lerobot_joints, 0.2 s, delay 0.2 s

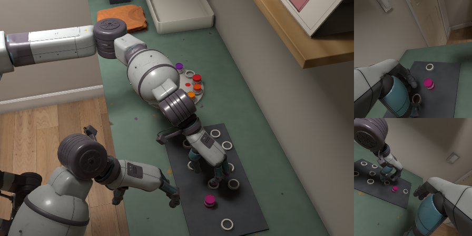R joints 99 60 -34 123 -115 101 -135, 681 -306 227, 0 0 -100, 100 0 0, 119, tips 21 -14 152, 30 130 154, 6 130 155. L joints 124 17 -84 83 65 -65 38, 867 -148 91, 0 1 -100, -85 52 1, 40, tips 21 -28 153, 34 -88 155, 9 -88 154. Torso joints 281. Base. Camera 732 -805 1088, 4 67 -74, 100 -6 0
{"right_j1.pos": 99.2, "right_j2.pos": 59.9, "right_j3.pos": -33.9, "right_j4.pos": 122.5, "right_j5.pos": -115.2, "right_j6.pos": 100.6, "right_j7.pos": -134.6, "right_grip.pos": 100, "right_thumb_x.pos": 21.4, "right_thumb_y.pos": -13.7, "right_thumb_z.pos": 151.9, "right_index_x.pos": 30.1, "right_index_y.pos": 129.6, "right_index_z.pos": 153.6, "right_middle_x.pos": 5.7, "right_middle_y.pos": 130.3, "right_middle_z.pos": 154.5, "left_j1.pos": 124.1, "left_j2.pos": 16.8, "left_j3.pos": -83.9, "left_j4.pos": 82.9, "left_j5.pos": 65.4, "left_j6.pos": -65.4, "left_j7.pos": 38.2, "left_grip.pos": 34, "left_thumb_x.pos": 21.2, "left_thumb_y.pos": -27.7, "left_thumb_z.pos": 153.0, "left_index_x.pos": 34.1, "left_index_y.pos": -88.1, "left_index_z.pos": 154.6, "left_middle_x.pos": 8.9, "left_middle_y.pos": -88.3, "left_middle_z.pos": 154.3, "t1.pos": 280.8, "forward.pos": 0.0, "left.pos": 0.0, "turn_left.pos": 0.0}

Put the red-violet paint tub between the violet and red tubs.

{"right_j1.pos": 99.2, "right_j2.pos": 59.9, "right_j3.pos": -33.9, "right_j4.pos": 122.6, "right_j5.pos": -115.1, "right_j6.pos": 100.7, "right_j7.pos": -134.5, "right_grip.pos": 100, "right_thumb_x.pos": 21.2, "right_thumb_y.pos": -13.5, "right_thumb_z.pos": 151.9, "right_index_x.pos": 30.2, "right_index_y.pos": 129.6, "right_index_z.pos": 153.9, "right_middle_x.pos": 5.7, "right_middle_y.pos": 130.2, "right_middle_z.pos": 154.5, "left_j1.pos": 123.8, "left_j2.pos": 10.0, "left_j3.pos": -85.1, "left_j4.pos": 77.3, "left_j5.pos": 62.8, "left_j6.pos": -64.6, "left_j7.pos": 41.7, "left_grip.pos": 34, "left_thumb_x.pos": 21.3, "left_thumb_y.pos": -27.7, "left_thumb_z.pos": 152.9, "left_index_x.pos": 34.1, "left_index_y.pos": -87.7, "left_index_z.pos": 154.6, "left_middle_x.pos": 8.9, "left_middle_y.pos": -88.9, "left_middle_z.pos": 154.3, "t1.pos": 280.4, "forward.pos": -0.1, "left.pos": 0.1, "turn_left.pos": 0.0}
